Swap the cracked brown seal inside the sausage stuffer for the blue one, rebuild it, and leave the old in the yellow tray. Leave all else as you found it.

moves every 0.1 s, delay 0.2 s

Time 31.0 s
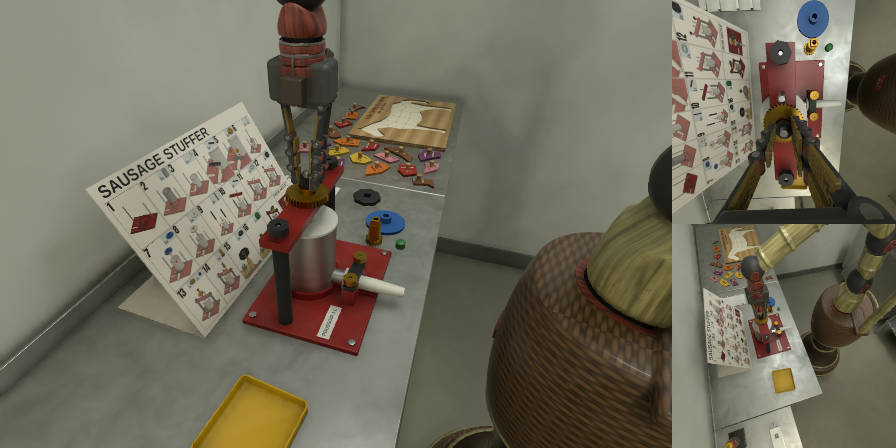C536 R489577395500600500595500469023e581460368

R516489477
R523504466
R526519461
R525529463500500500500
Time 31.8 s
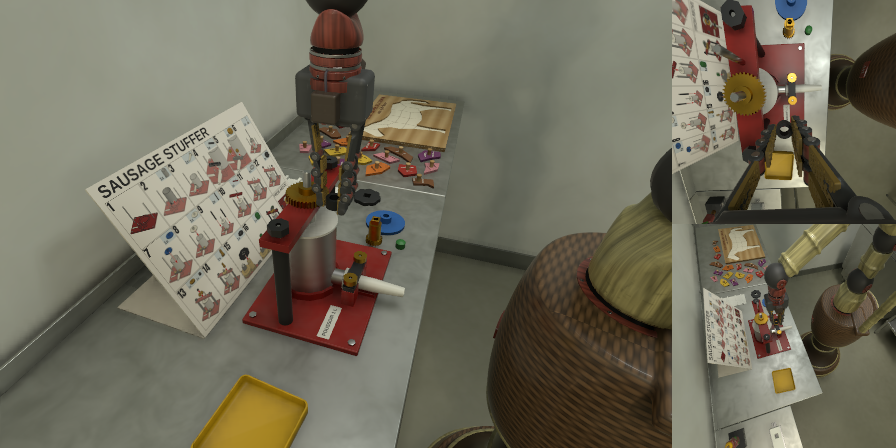C536 R502583374500600501595500469023e589458361

R507554492
R507555494e465518502
R505555495e462521503
R504553497e462524503
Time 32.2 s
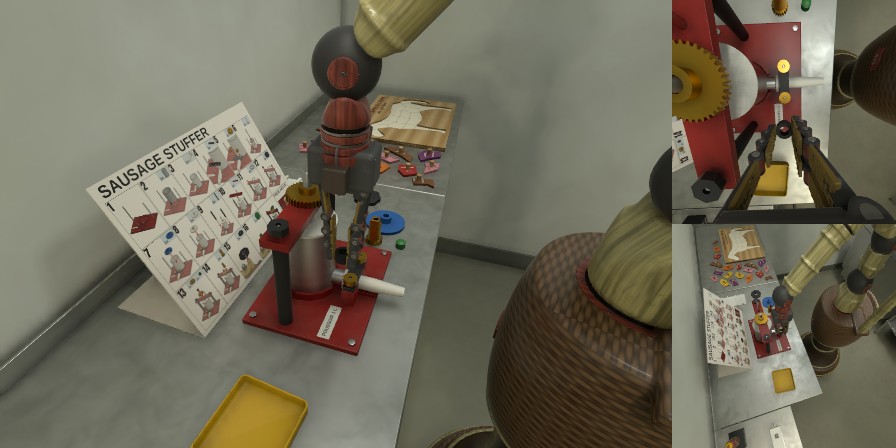C536 R505606370501600500595499469023e577464362

R503548499e465524503
R502539501
R501526501
R501515501
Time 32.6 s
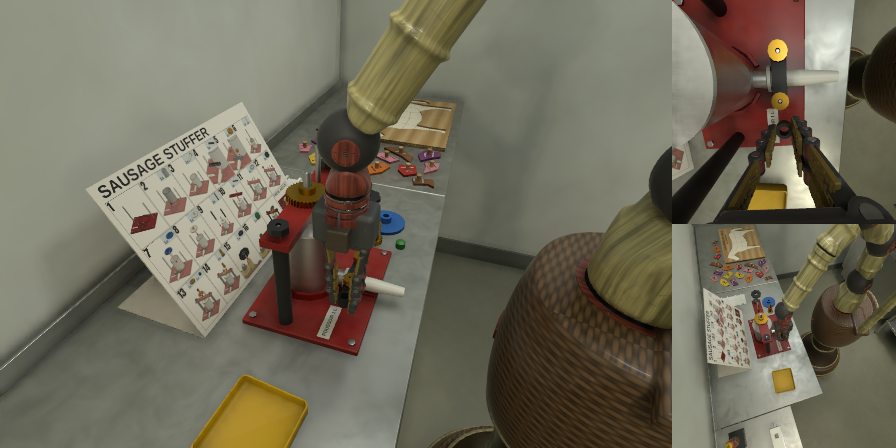C536 R506627369501600500595499469023e564473363

R502506500
hold
hold
R501499500500501500522
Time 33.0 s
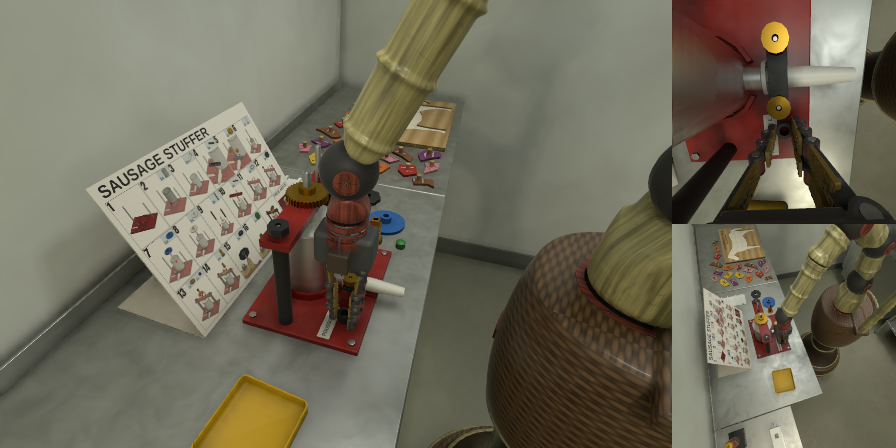C536 R506634369500600500595500469023e561475363

hold
R501499500500500500500
hold
hold
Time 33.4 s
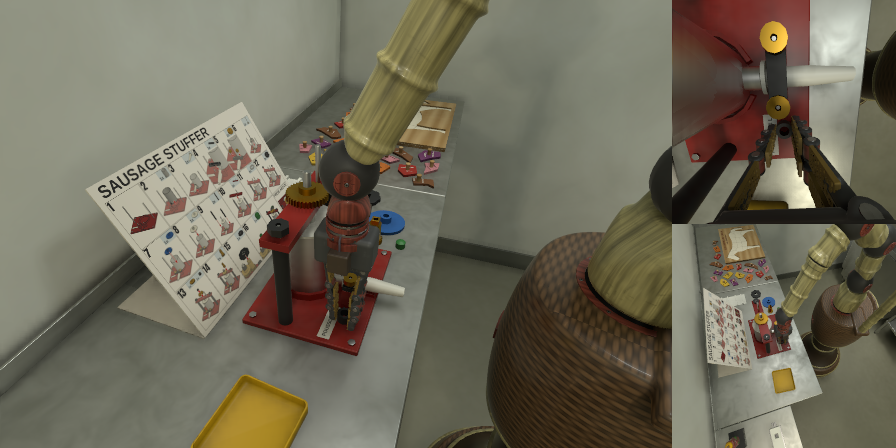C536 R506634369500600500595500468023e561475363

hold
hold
hold
R502495501
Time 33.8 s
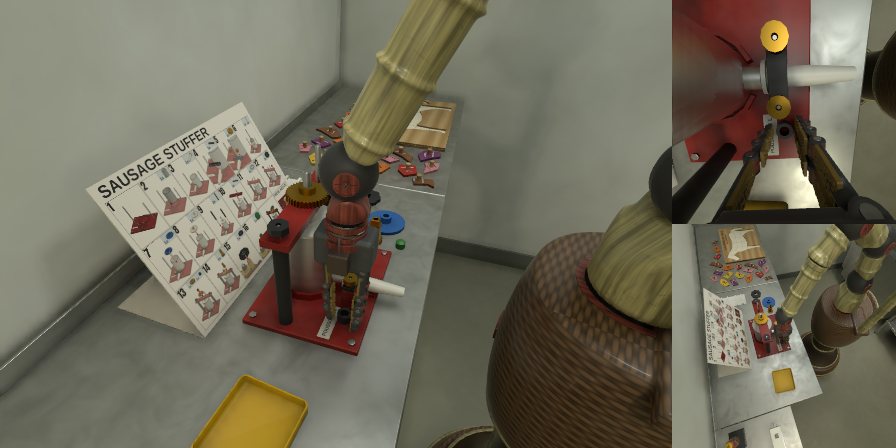C536 R506634369500600500595500469038e561475363

R501485501
R501471501
R500457501
R501448501
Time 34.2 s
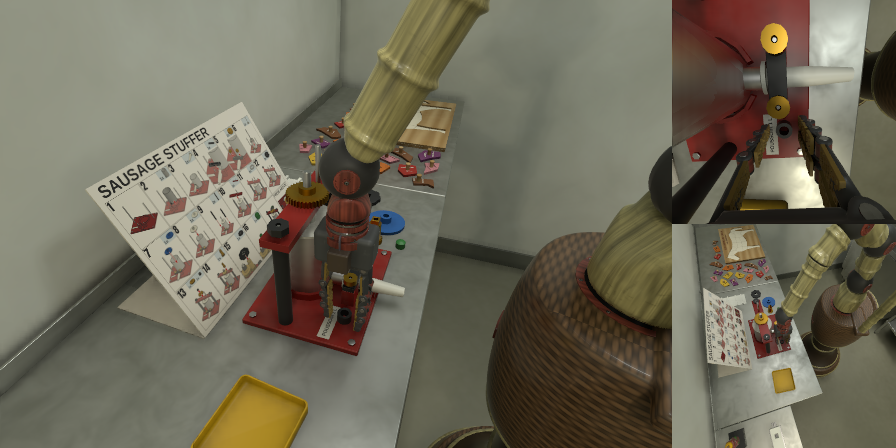C536 R506630369500600500595500469045e565472363

R499442502
R499441504
R497441506
R495442508
